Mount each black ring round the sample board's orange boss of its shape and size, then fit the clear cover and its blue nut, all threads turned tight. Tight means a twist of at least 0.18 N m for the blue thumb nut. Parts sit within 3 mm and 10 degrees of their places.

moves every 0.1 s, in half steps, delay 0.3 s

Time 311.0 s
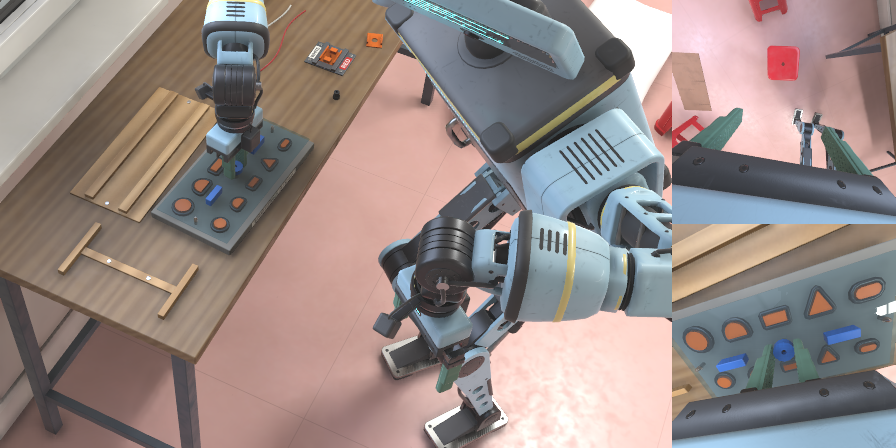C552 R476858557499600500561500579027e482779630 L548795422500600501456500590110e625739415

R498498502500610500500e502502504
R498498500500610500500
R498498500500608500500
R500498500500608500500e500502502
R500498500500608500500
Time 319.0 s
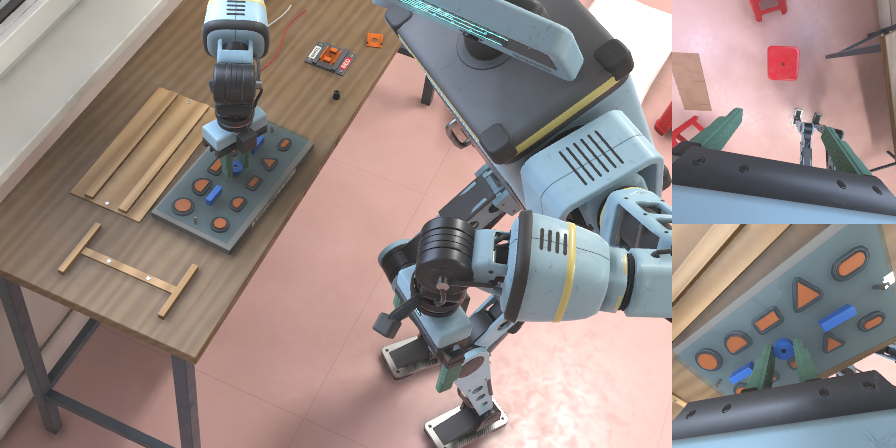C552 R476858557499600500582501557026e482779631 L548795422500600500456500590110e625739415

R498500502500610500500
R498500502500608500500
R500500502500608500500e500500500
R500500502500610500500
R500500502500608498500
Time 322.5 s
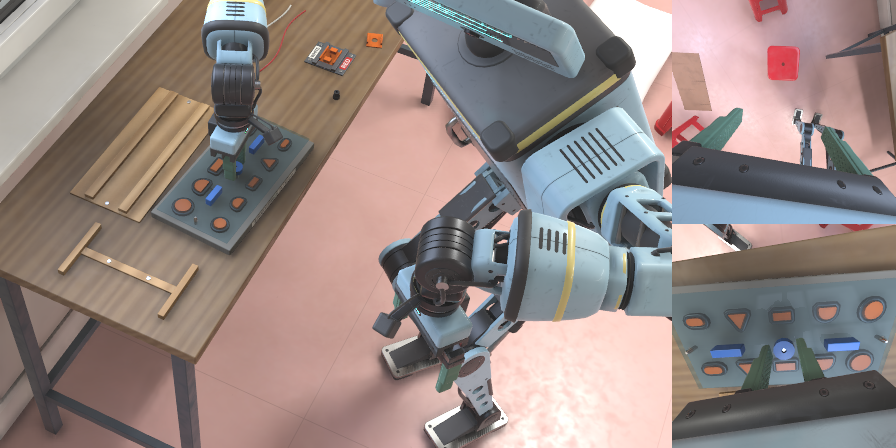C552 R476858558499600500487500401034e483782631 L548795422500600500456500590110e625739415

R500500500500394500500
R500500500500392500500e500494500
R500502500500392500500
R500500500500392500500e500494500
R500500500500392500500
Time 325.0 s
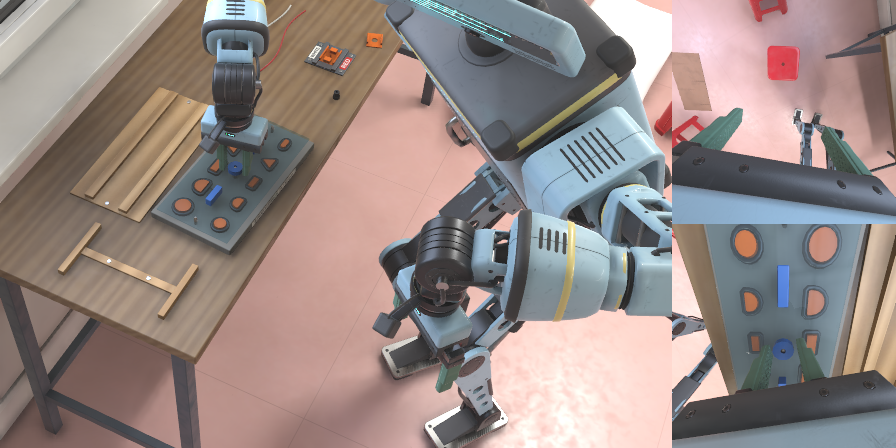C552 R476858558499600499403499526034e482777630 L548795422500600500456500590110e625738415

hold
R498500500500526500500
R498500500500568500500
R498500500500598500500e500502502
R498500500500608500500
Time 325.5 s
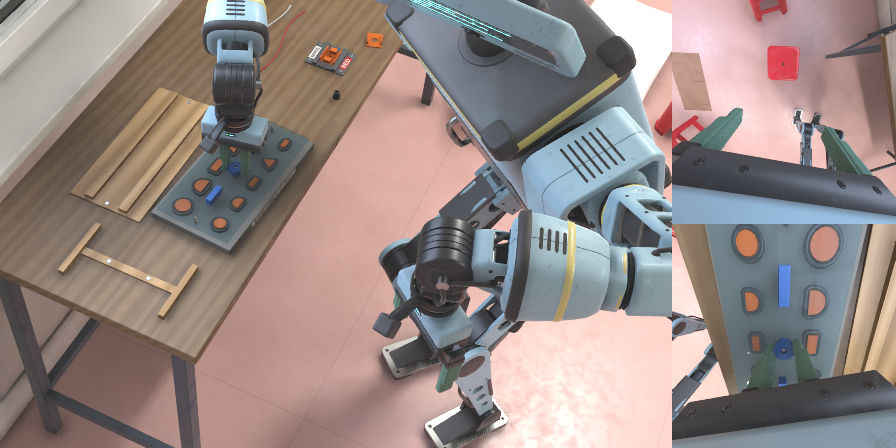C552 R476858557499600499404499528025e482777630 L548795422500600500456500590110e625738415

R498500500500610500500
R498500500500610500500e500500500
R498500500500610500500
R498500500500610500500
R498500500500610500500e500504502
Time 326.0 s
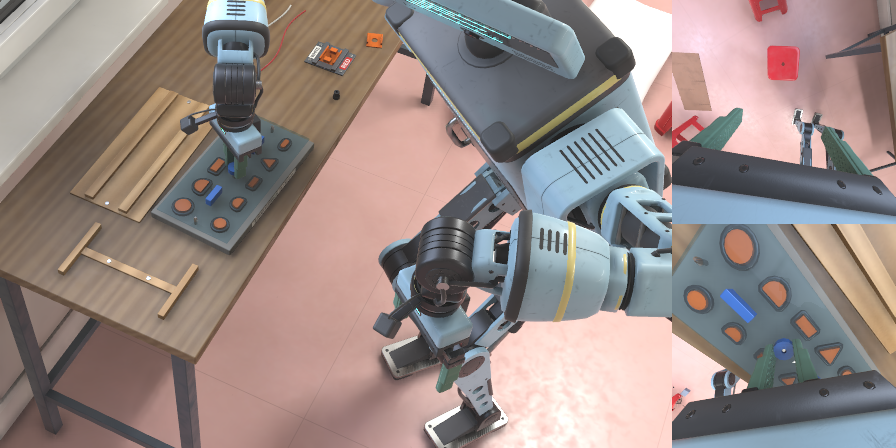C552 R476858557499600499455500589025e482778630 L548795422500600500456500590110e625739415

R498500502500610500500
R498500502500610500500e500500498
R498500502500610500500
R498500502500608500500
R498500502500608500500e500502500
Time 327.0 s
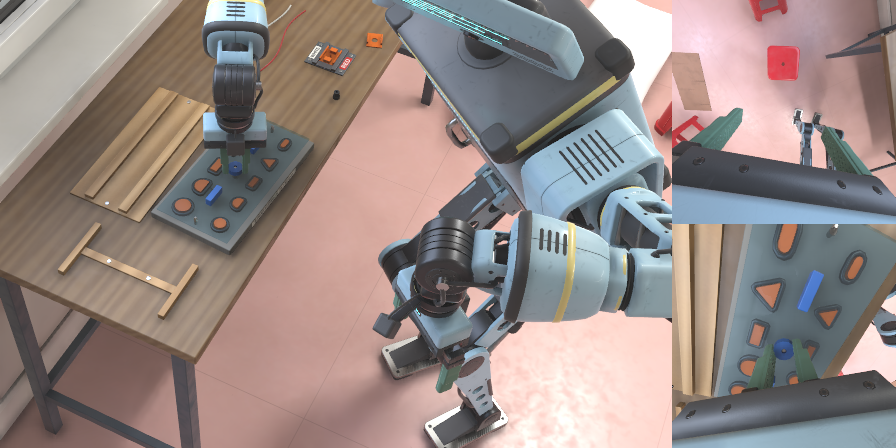C552 R476858557499600500599501488025e482781631 L548795422500600501456500590110e625739415

R498498502500610500500e500498500
R500498502500610500500
R500498502500610500500
R500498500500608500500
R500498500500608500500e500500500
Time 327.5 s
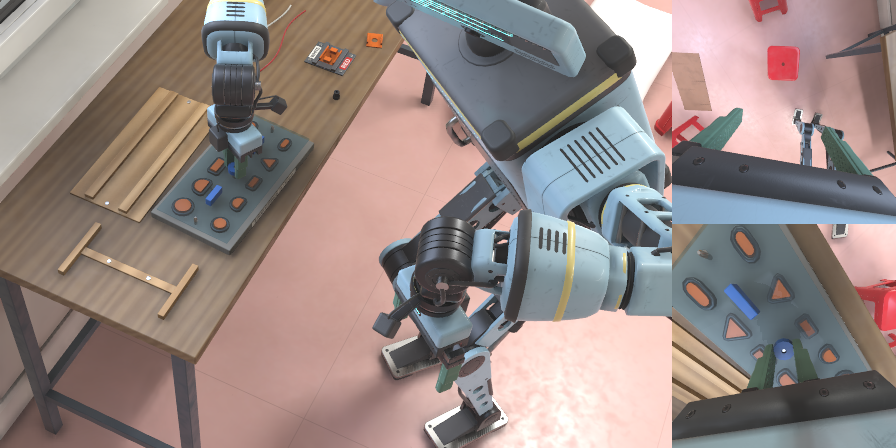C552 R476858557499600500550500414025e483781631 L548795422500600500456500590110e625739415

R498498500500610500500
R500498500500608500500
R500498500500608500500
R500498500500608500500e500498498
R498498500500584500500
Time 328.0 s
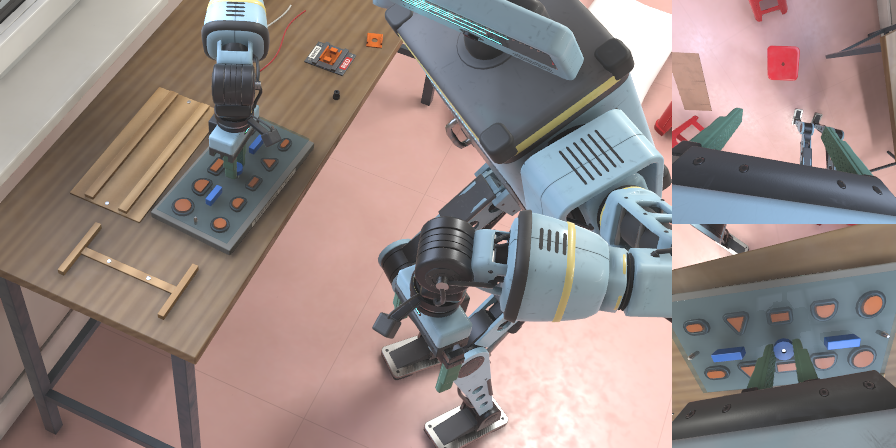C552 R476858557499600500443499418025e483783632 L548795422500600501456500590110e625739415

R498498500500540500500
hold
hold
R498498500500500500510
R498498500500500500509
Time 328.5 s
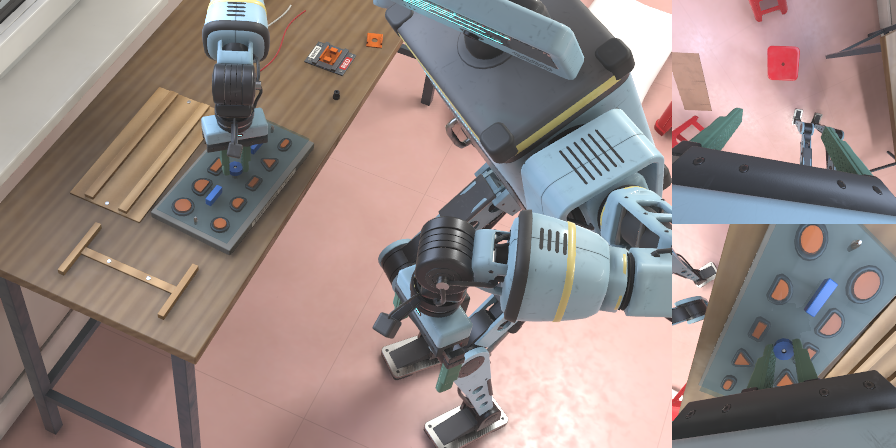C552 R476858557499600500404499473025e483783632 L548795422500600500456500590110e625739415

hold
hold
R502500500500492500500
R502500500500454500500
R500500500500414500500
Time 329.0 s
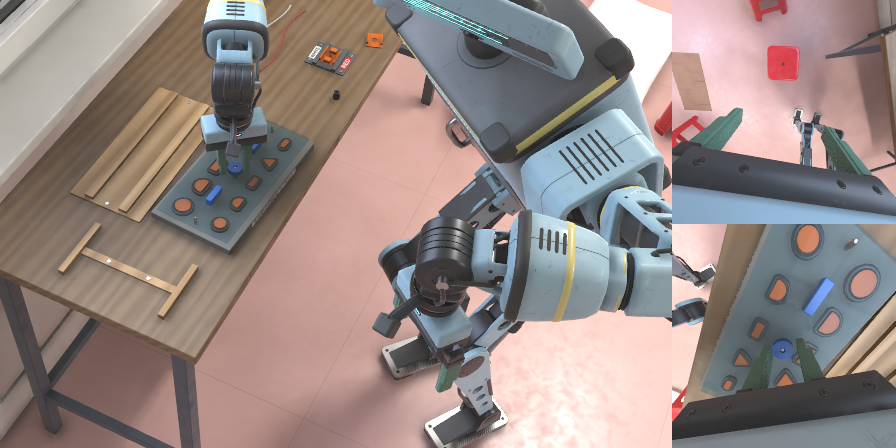C552 R476858558499600499404499473034e483783632 L548795422500600500456500590110e625739415

R500502500500396500500e500496500
R500502500500392500500
R500500500500390500500
R500500500500392500500e498490496
R500498500500392500500
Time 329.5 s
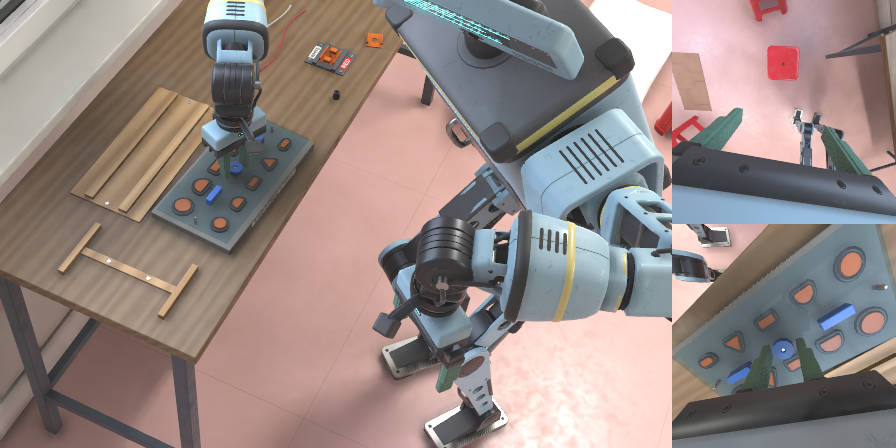C552 R476858558499600500439499421034e483783632 L548795422500600500456500590110e625738415

R500498500500390500500
R500500500500392500500
R500502502500392500500e500494500
R500500500500392500500
R500500500500392500500
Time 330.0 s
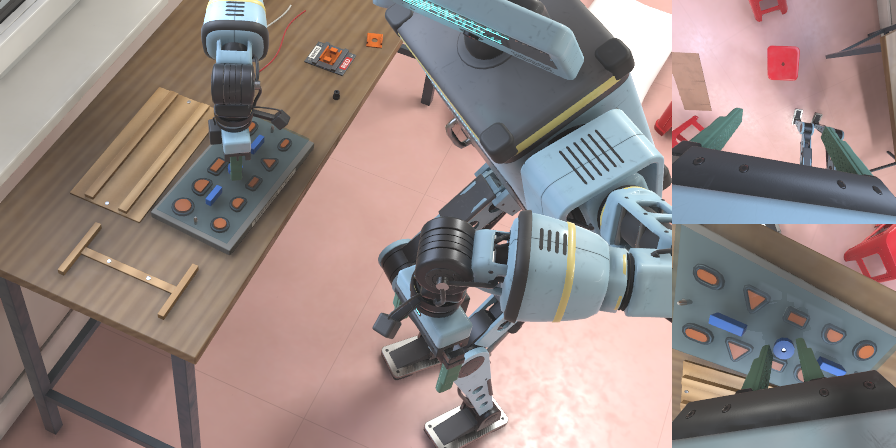C552 R476858557500600500527500404034e483782631 L548795422500600501456500590110e625739415

R500502500500392500500e500496502
R500500500498392500500
R500498500500392500500e500492500
R500500500500392500500
R500500500500392500500e500492500
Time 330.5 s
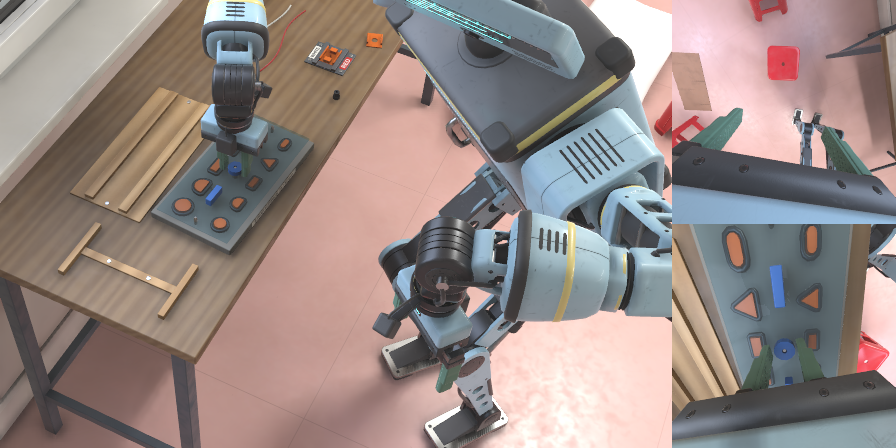C552 R476858558499600500596501473034e482781631 L548795422500600500456500590110e625738415

R500500500500392500500
R500500500500392500500
R500500500500392500500e498492496
R500500500500392500500
R500498500500392500500
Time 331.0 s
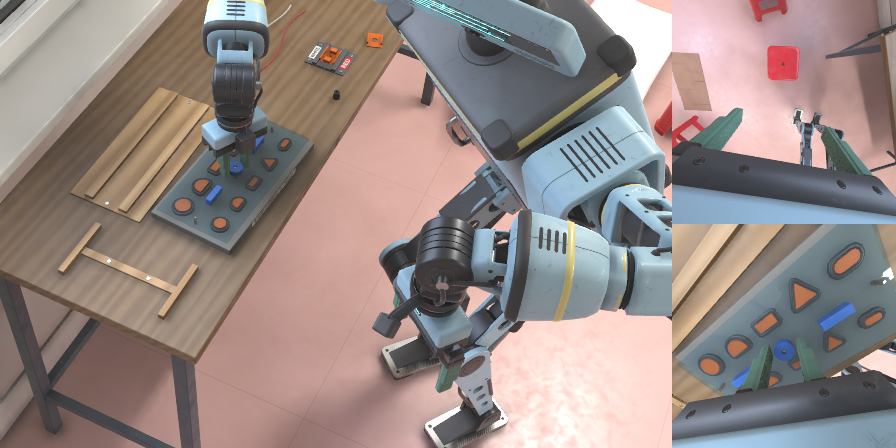C552 R476858558499600500573501568034e483779631 L548795422500600500456500590110e625738415

R498498500500392500500e500492496
R500502500502392500500
R500500498500390500500
R500502500500390500500
R500500502500392500500e500492496
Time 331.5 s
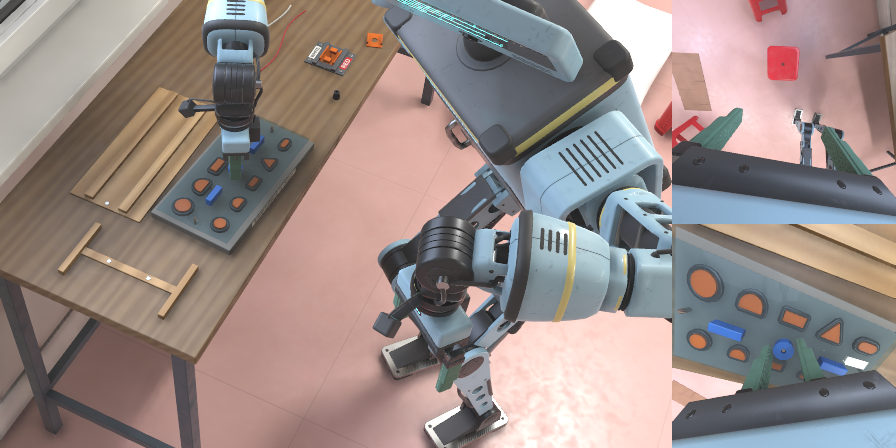C552 R476858558499600500480500598034e482778630 L548795422500600500456500590110e625739415

R500500500500400500500
R500498500500438500500
R500500500500478500500
R500500500
R500500500500500500480
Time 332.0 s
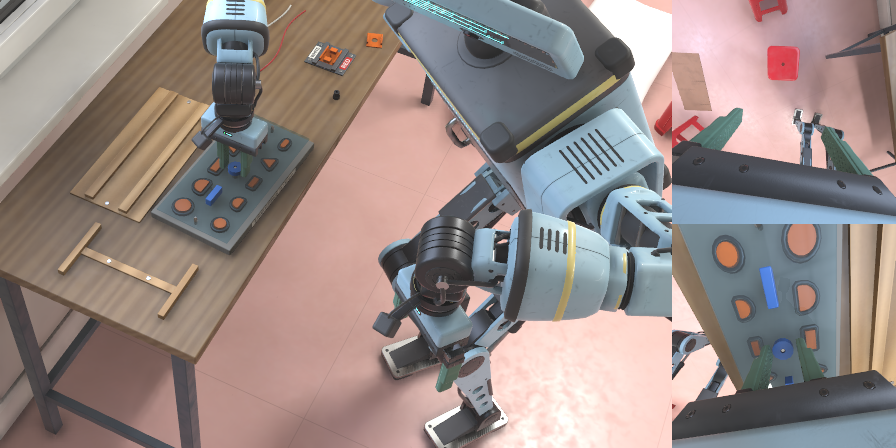C552 R476858557499600499406499535034e482777630 L548795422500600500456500590110e625739415

hold
hold
hold
R498500500500508500500
R498500500500546500500
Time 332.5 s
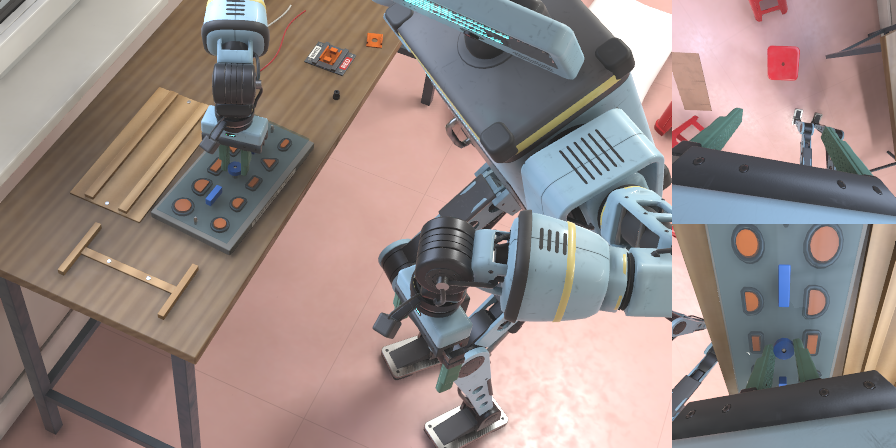C552 R476858557499600499403499525027e482777630 L548795422500600500456500590110e625739415

R498500500502586500500
R498500500502604500500e500502500
R498500500500606500500 Le500500500
R498500500500608500500e500500502
R498500500500608502500
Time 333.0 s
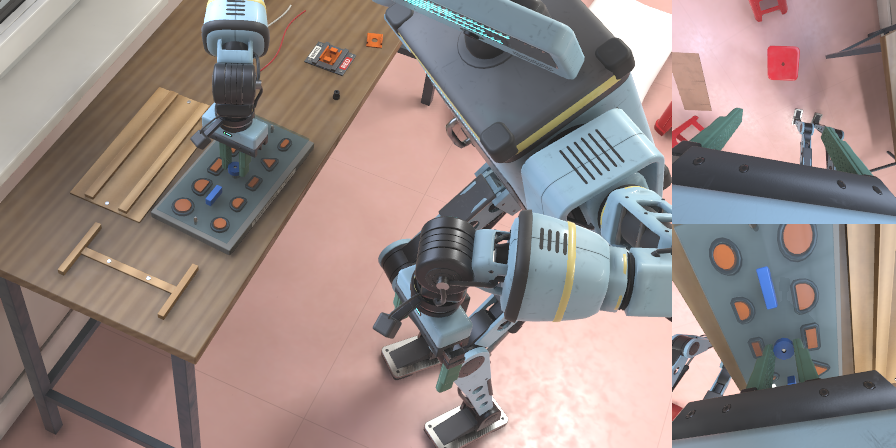C552 R476858557499600500423499563026e482778630 L548795422500600500456500590110e625738415

R498500500500608502500
R498500500500608500500e500502500
R498500502500606500500
R498500502500606500500
R498500502500606500500e500498498
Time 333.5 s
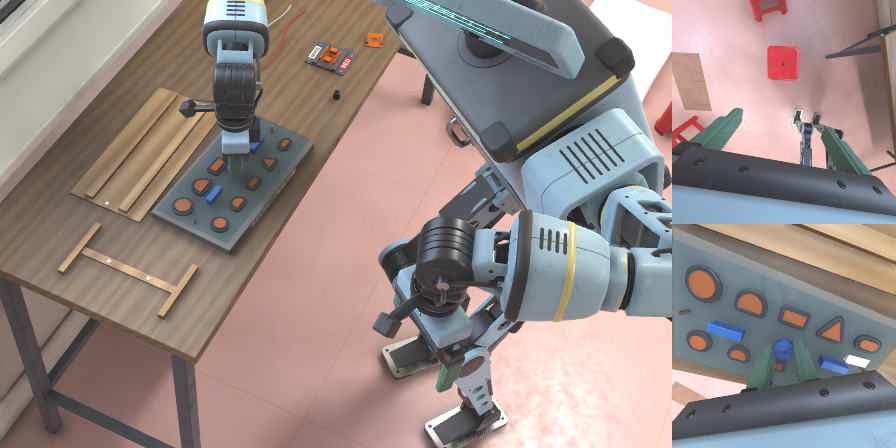C552 R476858557499600500513500599026e482779630 L548795422500600500456500590110e625739415

R498500502502606500500
R498500502502606500500
R498500502502606500500
R498500502502606500500e500502500
R498500502500606500500
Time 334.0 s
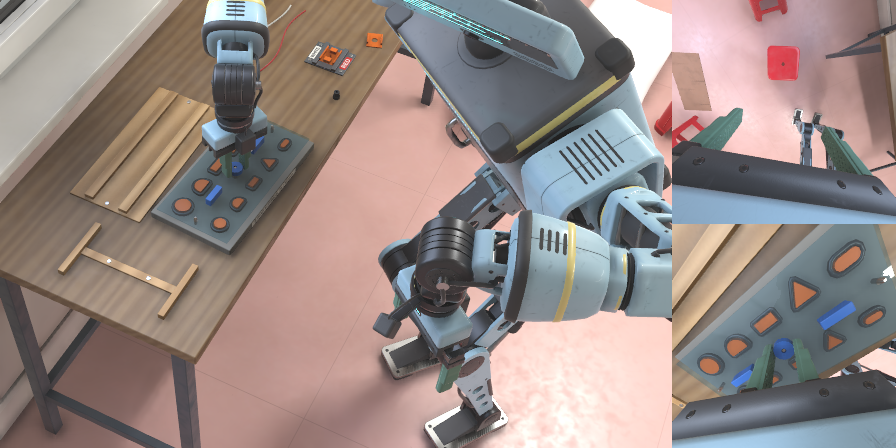C552 R476858557499600500586501552026e482779630 L548795422500600501456500590110e625739415

R498500502500608500500
R498500502500606500500e500502498
R498500502500606500500
R500500502500608500500
R500500502500606500500e500502500
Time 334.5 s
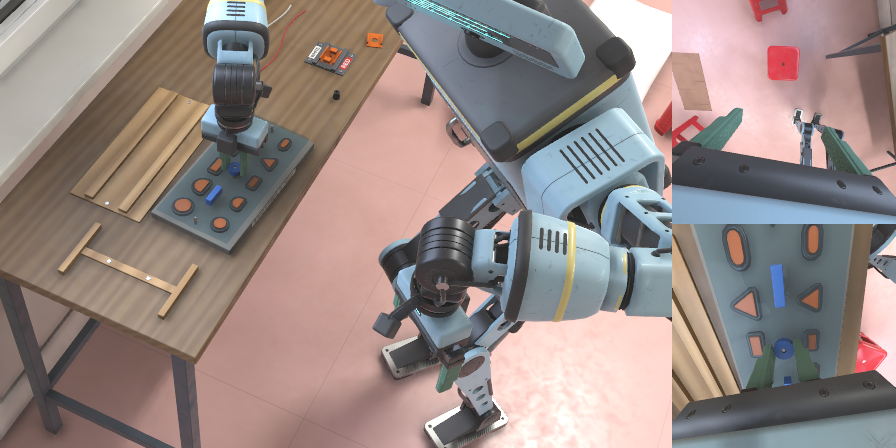C552 R476858557499600500585501447026e483781631 L548795422500600500456500590110e625739415

R500500502500606498500
R498500500500608500500
R498498500500608500500
R498498500500608500500e500498498
R500498500500602500500
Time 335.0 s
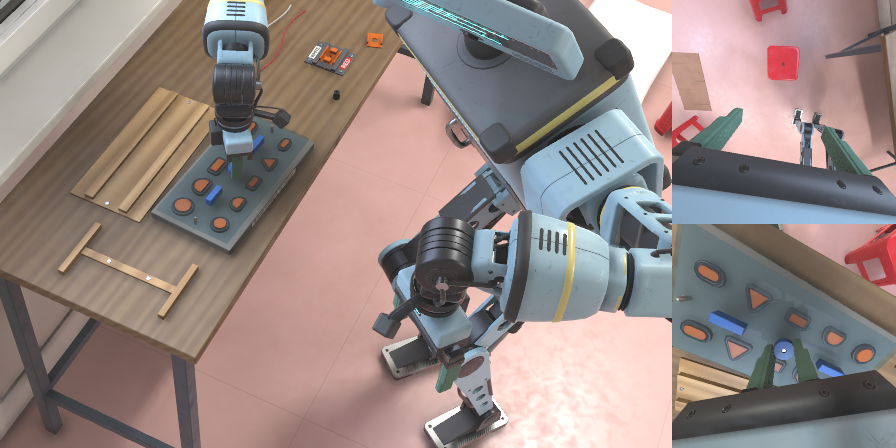C552 R476858557499600500511500401025e483782631 L548795422500600501456500590110e625739415

R500498500500566500500
hold
R500500500
hold
R500500500500504500511
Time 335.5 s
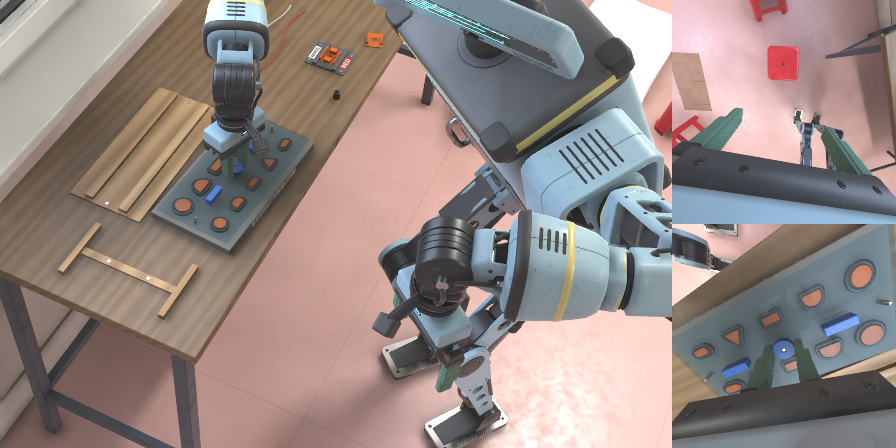C552 R476858558499600500431499427027e483783632 L548795422500600500456500590110e625739415

hold
hold
hold
R500496500
R502474500500496500500
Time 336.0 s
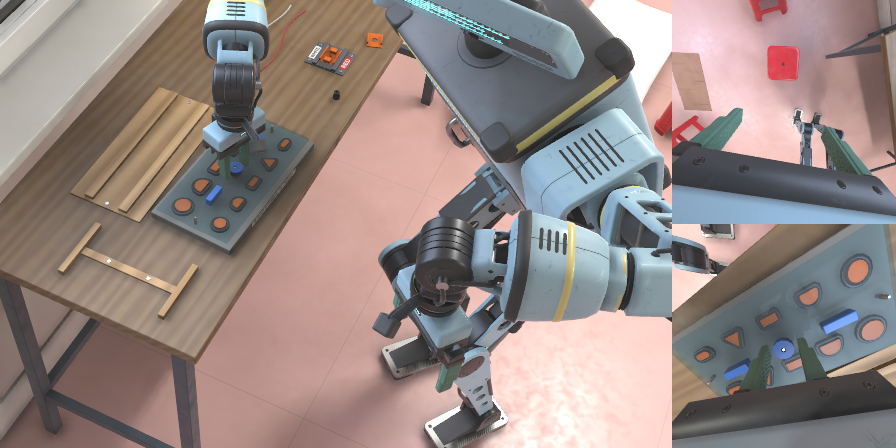C552 R476858558499600500430499429038e483783632 L548795422500600500456500590110e625739415

R504450500500492500500
R518434499500486500500
R536428498500480498500
R542428498500478498500e504466504
R540430498500478498500e502464500
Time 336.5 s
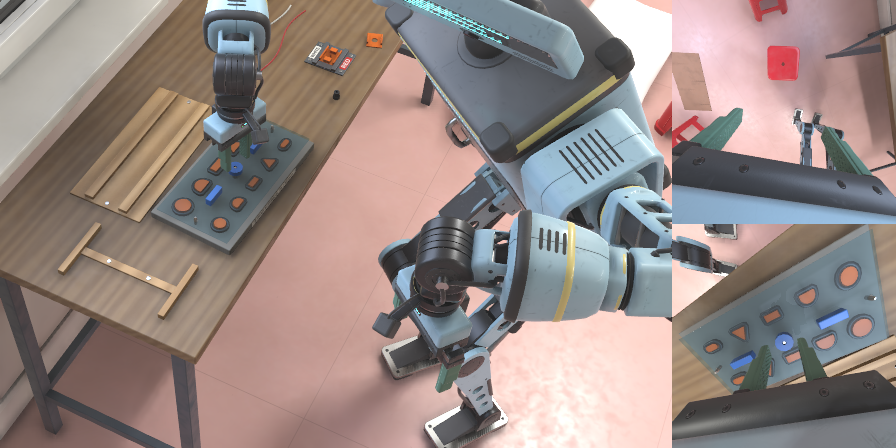C552 R477851558499600500433499426038e483781633 L548795422500600500456500590110e625739415

R536440496500480498500
R528454498502484498500
R514474499
R504494500500496500500
R500500500
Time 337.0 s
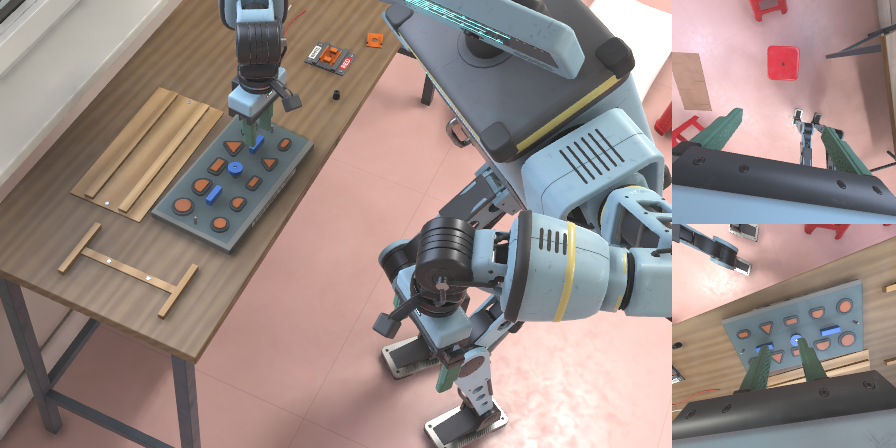C552 R488831557500600500450500413038e484771634 L548795422500600500456500590110e625739415

hold
hold
hold
hold
hold
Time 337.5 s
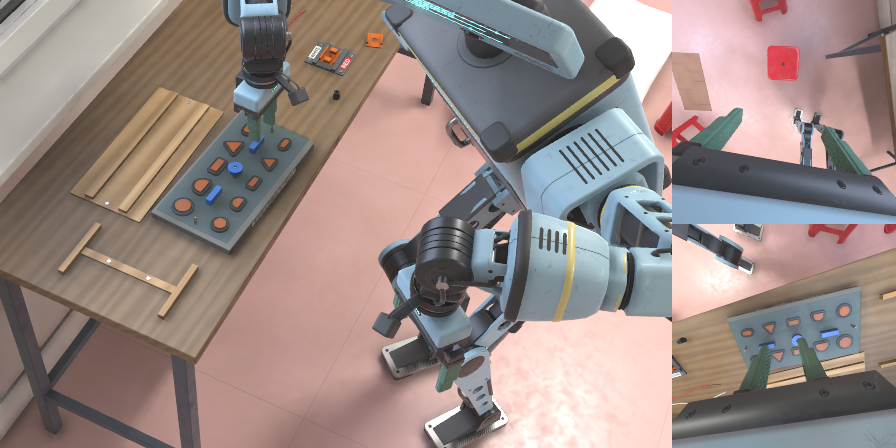C552 R488830557500600500452500412038e485771634 L548795422500600500456500590110e625739415

hold
hold
hold
hold
hold
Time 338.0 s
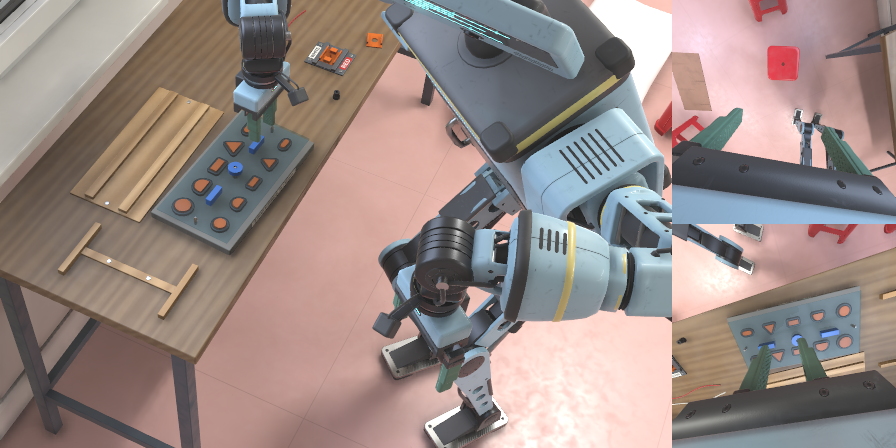C552 R488830557500600500452500413038e485771634 L548795422500600500456500590110e625739415

done
